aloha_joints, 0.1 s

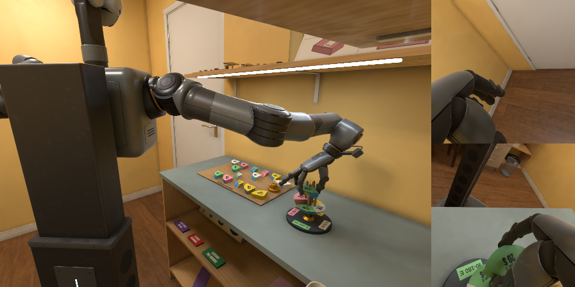R joints -46 63 44 77 103 -106 -123, 119 -675 147, -2 -6 -100, 12 99 -7, 72, tips 16 32 123, 27 87 125, 6 153 101, -16 87 121. L joints -31 75 55 131 84 -82 23, 416 444 408, 0 -1 -100, -100 -1 0, 96, tips 17 13 122, 29 -106 123, 6 -107 125, -18 -107 121. Torso joints 750. Base. Camera -580 -383 495, 97 6 -25, 6 -100 -1
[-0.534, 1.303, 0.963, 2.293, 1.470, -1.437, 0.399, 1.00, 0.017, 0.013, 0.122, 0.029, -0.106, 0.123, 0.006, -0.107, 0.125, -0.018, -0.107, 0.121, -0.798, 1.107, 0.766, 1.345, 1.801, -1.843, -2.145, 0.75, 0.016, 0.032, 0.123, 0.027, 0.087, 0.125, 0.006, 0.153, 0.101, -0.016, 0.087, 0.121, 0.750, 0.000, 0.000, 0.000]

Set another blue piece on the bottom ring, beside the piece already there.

[-0.534, 1.303, 0.963, 2.293, 1.470, -1.437, 0.399, 1.00, 0.017, 0.013, 0.122, 0.029, -0.106, 0.123, 0.006, -0.107, 0.125, -0.018, -0.107, 0.121, -0.747, 1.095, 0.696, 1.302, 1.767, -1.812, -2.187, 0.59, 0.017, 0.040, 0.121, 0.026, 0.081, 0.125, 0.006, 0.153, 0.101, -0.016, 0.085, 0.121, 0.750, 0.000, 0.000, 0.000]
